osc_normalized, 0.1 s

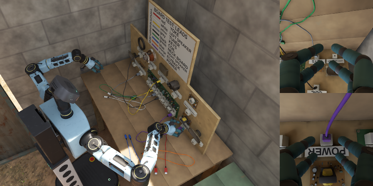R 564 -395 86, 81 -19 -55, 25 97 2, 41, tips 19 -28 131, 19 29 131, -19 26 131, -19 -27 131. L 500 340 142, 60 -27 -75, 41 91 0, 13, tips 19 16 129, 19 -13 128, -19 -12 128, -19 12 128. Base. Camera -159 -811 1318, 45 49 -75, 73 -68 0

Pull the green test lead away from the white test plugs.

[-0.063, 0.022, 0.047, 0.004, 0.016, 0.035, 0.29, 0.000, 0.000, 0.000, 0.000, 0.000, 0.000, 0.000, 0.000, 0.000, 0.000, 0.000, 0.000, 0.002, -0.043, -0.027, 0.027, 0.028, -0.099, 0.54, 0.000, 0.000, 0.000, 0.000, 0.000, 0.000, 0.000, 0.000, 0.000, 0.000, 0.000, 0.000, 0.000, 0.000, 0.000]
